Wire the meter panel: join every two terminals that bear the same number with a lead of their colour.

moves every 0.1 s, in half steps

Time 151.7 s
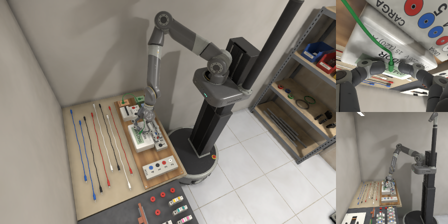C550 R488752416481588457589496454020t500477658i530625657m500520661r470625657e509618512

Rm500494500
Rt500504500m500494500
Rm500494500
Rt500504500m500494500
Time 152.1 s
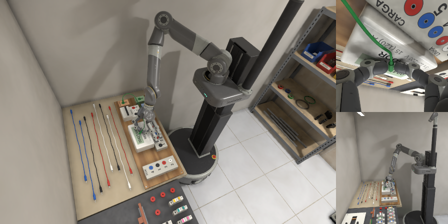C550 R488752416481588457589496454010t500480658i530625657m500514661r470625657e509618512

Rt500504499m500494499
Rt500504499m500494499
Rt500501499m500498499
Rt500503497i500495504m500494496r500495504
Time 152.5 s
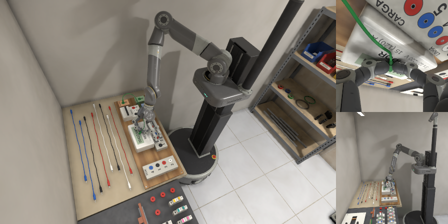C550 R488752416481588457589496454005t500483658i530625657m500510661r470624657e509618512

Rt500506496i500493506m500490493r500493506
Rt500507496i500493506m500488493r500492506
Rt500508496i500492506m500487493r500492506
Rt500506497i500492506m500491495r500492506
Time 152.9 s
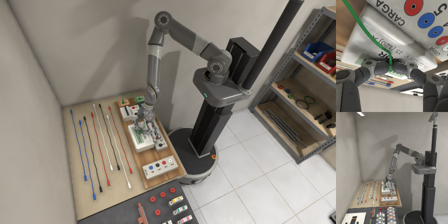C550 R488752416481588457589496454004t500482658i530617664m500510660r470616664e509618512

Rt500504498i500492505m500493497r500492505
Ri500492505m500493496r500492505
Ri500492505r500492505
Ri500492505r500492505
